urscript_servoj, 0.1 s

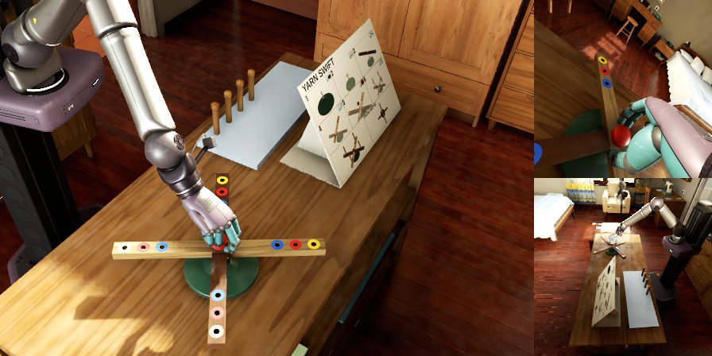R joints 13 52 -21 85 68 19 -64, 634 -252 103, -1 0 -100, 95 -30 -1, 43, tips 16 18 124, 23 76 126, 6 76 125, -10 41 66, -21 39 60. Torso joints 697. Camera 929 -912 979, -20 69 -69, 96 29 2
servoj([0.2212, 0.9033, -0.3640, 1.4789, 1.1921, 0.3318, -1.1163])
rq_move(141)
set_thumb([0.016, 0.018, 0.124])
set_index([0.023, 0.076, 0.126])
set_middle([0.006, 0.076, 0.125])
set_ring([-0.010, 0.041, 0.066])
set_little([-0.021, 0.039, 0.060])
set_torso([0.697])

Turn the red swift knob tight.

servoj([0.4328, 0.9544, -0.2029, 1.3273, 1.1054, 0.6505, -1.5713])
set_thumb([0.016, 0.017, 0.124])
set_little([-0.022, 0.039, 0.060])
